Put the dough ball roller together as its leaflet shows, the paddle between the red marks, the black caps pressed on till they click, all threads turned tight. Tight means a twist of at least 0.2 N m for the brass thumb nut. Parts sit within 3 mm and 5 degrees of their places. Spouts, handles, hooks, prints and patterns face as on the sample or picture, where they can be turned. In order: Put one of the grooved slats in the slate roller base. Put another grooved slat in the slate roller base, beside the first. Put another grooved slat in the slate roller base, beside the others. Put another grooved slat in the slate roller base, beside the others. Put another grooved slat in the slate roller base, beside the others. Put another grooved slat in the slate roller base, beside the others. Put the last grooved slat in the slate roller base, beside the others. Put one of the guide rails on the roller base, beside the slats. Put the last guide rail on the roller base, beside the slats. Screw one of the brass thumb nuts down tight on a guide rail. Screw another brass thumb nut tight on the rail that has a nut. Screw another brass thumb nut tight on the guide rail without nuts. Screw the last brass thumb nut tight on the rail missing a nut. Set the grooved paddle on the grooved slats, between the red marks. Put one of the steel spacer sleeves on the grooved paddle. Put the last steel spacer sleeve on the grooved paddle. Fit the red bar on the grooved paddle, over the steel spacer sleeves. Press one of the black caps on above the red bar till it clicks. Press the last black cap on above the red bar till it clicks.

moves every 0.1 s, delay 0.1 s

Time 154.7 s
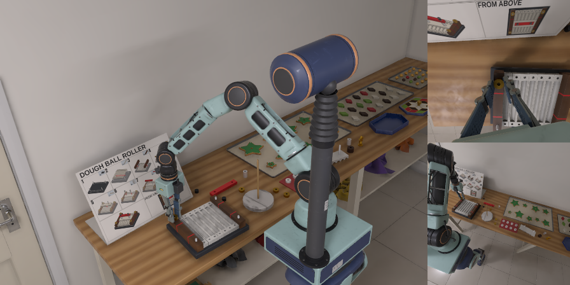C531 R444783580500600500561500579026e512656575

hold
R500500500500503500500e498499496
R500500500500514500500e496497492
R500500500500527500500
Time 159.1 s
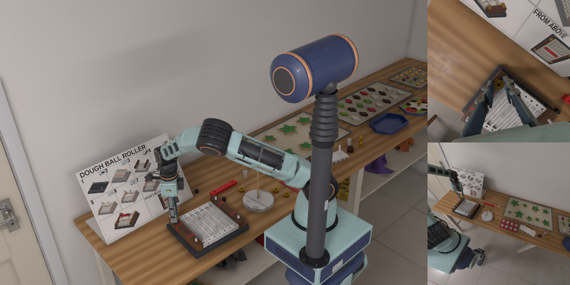C531 R444783581500600500502500600025e489664524

hold
hold
R499500500500507500500
R499500500500514500500
R500500500500517500500
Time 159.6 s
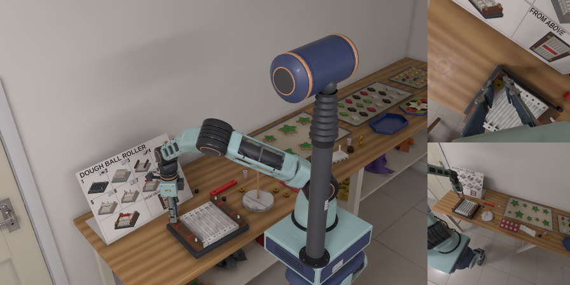C531 R444783581500600500510500600025e489664524

R501500499500516500500
R501500499500510500500
hold
hold
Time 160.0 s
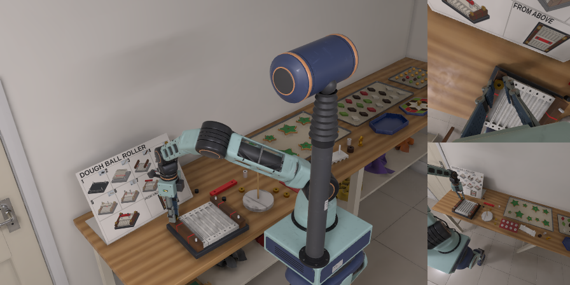C531 R444783581499600500526500597025e489665522

R500500499499502499512
hold
R500500500500501500500
hold
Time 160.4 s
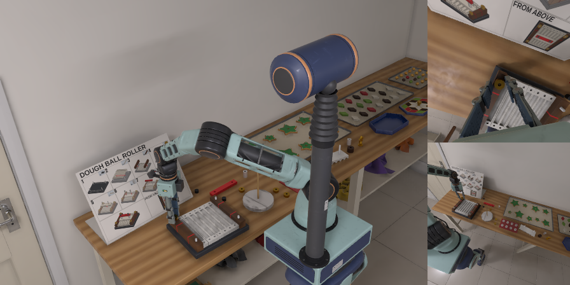C531 R444783581500600500527500596037e489666522

hold
hold
R501491500
R503481500500498500500
R512472502500491500500e513482496
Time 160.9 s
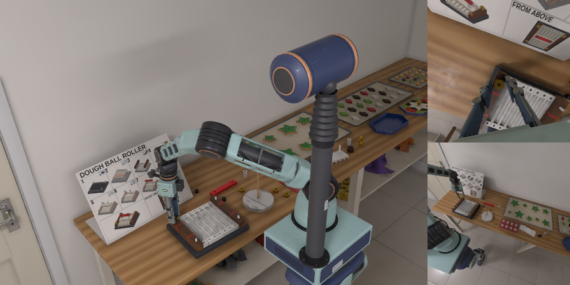C531 R444782581500600500528500596037e489665522

R524469504500482500500
R541472506500470500500
R554478509501460500500
R561486511501455499500
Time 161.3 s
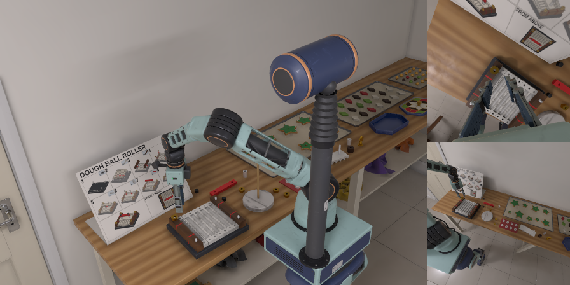C531 R454770582499600500501500600037e498653522

R563491510501452499500
R564495510500452499500
R564496511500452499503
R564497513501451498500
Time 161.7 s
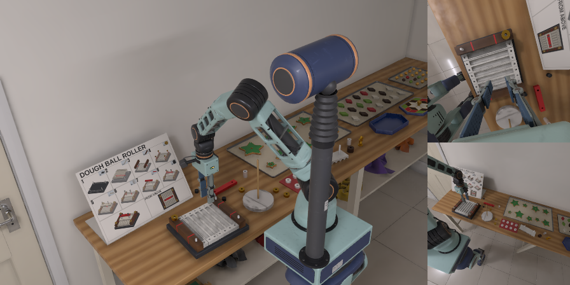C531 R481765587499600500437499578037e516637531

R563497514501452499500
R562499515501452499500
R561500517501452499500
R560502519501452498500
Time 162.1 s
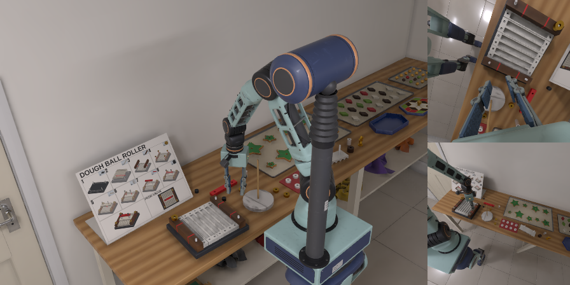C531 R508764592499600500401499516040e535628540

R559504522501452498500
R553506524501456498500
R547508525500460498500
R536509523500468499500
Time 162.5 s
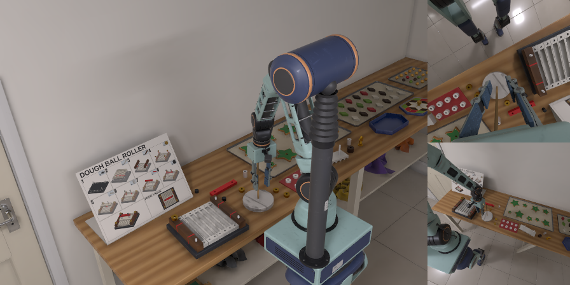C531 R533765601499600500414499449040e545626548

R527510521501475499500
R524511522501477499500
R524514525501476499500
R526522528501474499500
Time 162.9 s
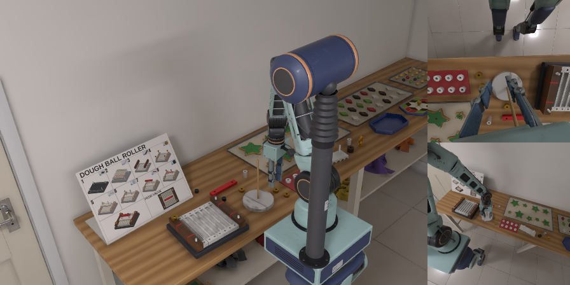C531 R546770611500600500442500418040e546629558

R528529529501473499500
R523531522500479500500e506520540
R515530514500486500500
R506523507501493500500
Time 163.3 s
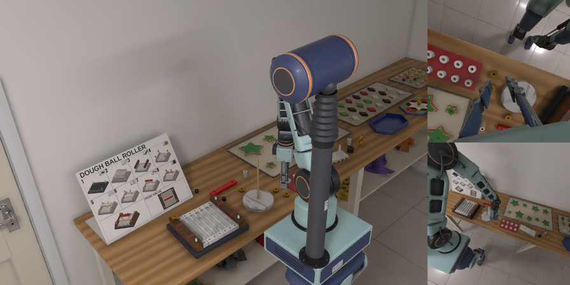C531 R557781622500600499474499403040e549637575

R502515503501497500500
R501507501
hold
hold
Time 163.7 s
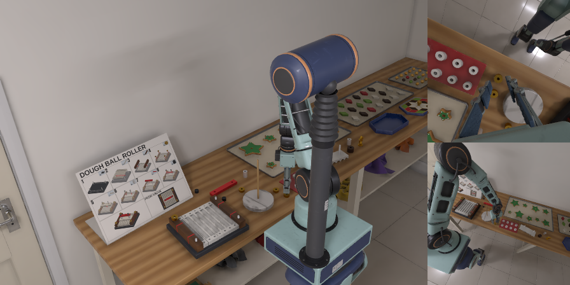C531 R558788624500600499481499402040e550641582

hold
hold
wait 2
R500508500501500499500
R500516501
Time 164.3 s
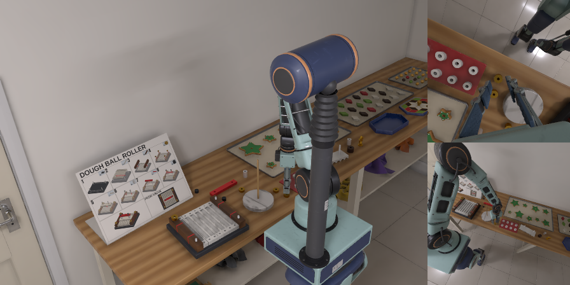C531 R558788624500600500481500402040e550641582

R500518501
R500515501
R500512500
R500510500
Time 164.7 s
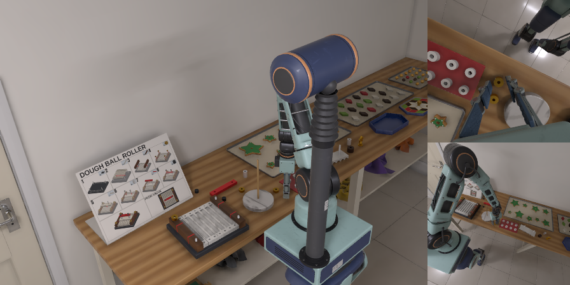C531 R558796624501600500481500402040e550645587

R500506500
R500502500
hold
hold
hold
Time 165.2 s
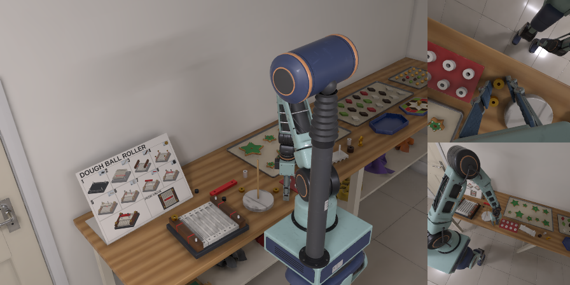C531 R558798624500600501481501402040e551647589

hold
hold
R500500500500500500473
hold
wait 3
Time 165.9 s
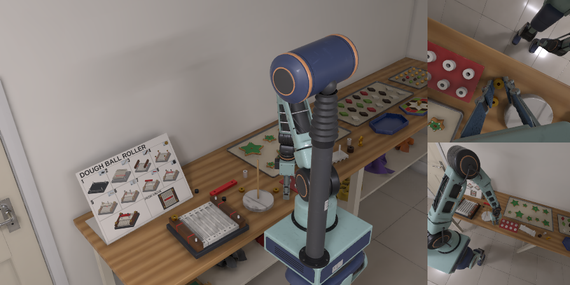C531 R558798624500600501481501402026e551647589

hold
hold
hold
R500490500
R500479499500499500500
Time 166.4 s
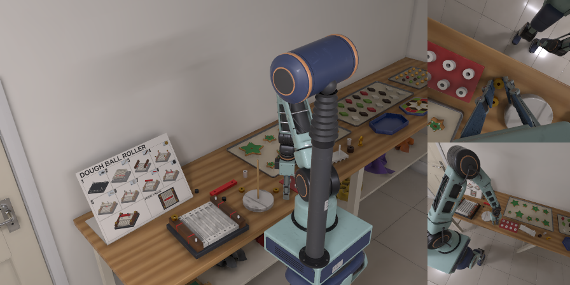C531 R558797624500600500481500402026e551647589

R498466495500496500500
R495459490500493500500
R492459483500489500500
R490466479499485500500
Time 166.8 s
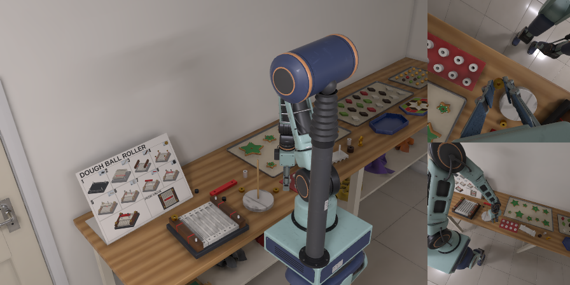C531 R557782621500600501489501401026e550638578

R489474478499484499500
R489479478499483499500
R483475471499476500500
R475470462499468500500
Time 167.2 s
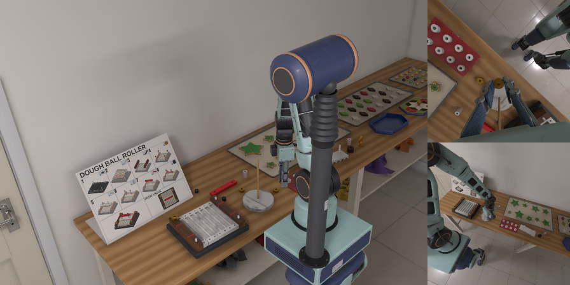C531 R552771611501600501515501401026e553629562

R467471456500462500500
R461474454500457500500
R455479455499454500500
R451485457498452500500
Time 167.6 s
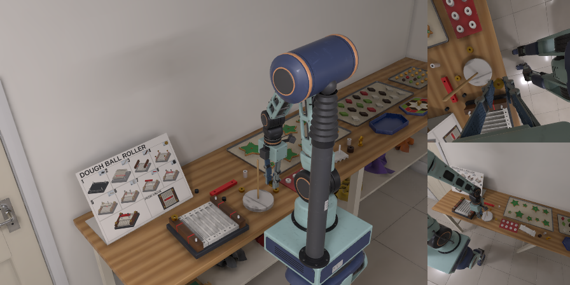C531 R538759593501600502568501426026e560623541

R446492459498450500500
R444497461499450501500
R442503464499451501500
R439507466499451501500
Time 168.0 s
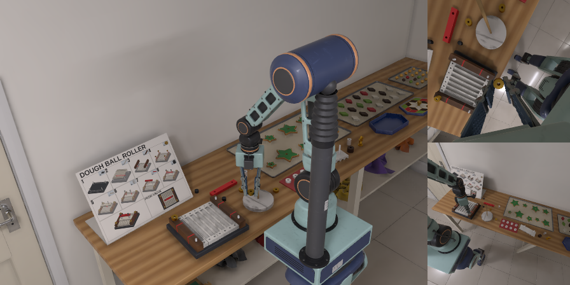C531 R515756575501600501600499491026e561622533

R438510469499451501500
R438512469499451501500
R439512469499452501500
R440513470499453501500e457514513
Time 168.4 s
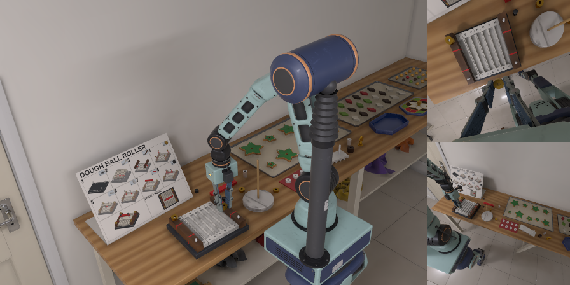C531 R490760562501600501580499560026e548624540

R445519473499457501500
R453525477500463501500
R467531484500474501500e464522521
R482533491499486501500e472521524
